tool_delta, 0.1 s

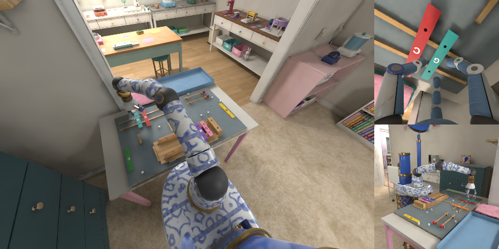R -345 653 560, 0 100 0, -89 0 -45, 47, tips 0 -32 147, 27 16 147, -27 16 147. Base. Camera 719, 0 80 60, 100 0 0

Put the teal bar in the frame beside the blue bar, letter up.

R502503519500500501499i500500500m500500500
